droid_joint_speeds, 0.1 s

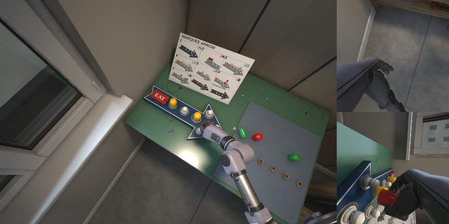R joints -30 8 118 32 -32 -93, 379 -276 953, 70 -33 -64, 44 90 0, 33, tips 15 21 124, 23 70 125, 5 70 125, -12 43 55, -28 40 51. L joints -34 0 51 6 -32 0, -168 257 660, -79 -9 -61, -61 -3 79, 96, tips 15 12 123, 26 -105 124, 5 -106 125, -16 -106 122, -40 -102 103. Torso joints 646. Base. Camera 214 -15 1733, 35 -10 -93, -27 -96 0

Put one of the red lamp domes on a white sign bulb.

[-0.01, -0.11, -0.10, 0.67, 0.08, -1.01, 0.80, 0.000, 0.000, 0.000, 0.000, 0.000, 0.000, 0.000, 0.000, 0.000, 0.000, 0.000, 0.000, 0.000, 0.000, 0.000, 0.00, 0.00, 0.00, 0.00, 0.00, 0.00, 0.00, 0.000, 0.000, 0.000, 0.000, 0.000, 0.000, 0.000, 0.000, 0.000, 0.000, 0.000, 0.000, 0.000, 0.000, 0.000, 0.000, 0.000, 0.000, 0.00]
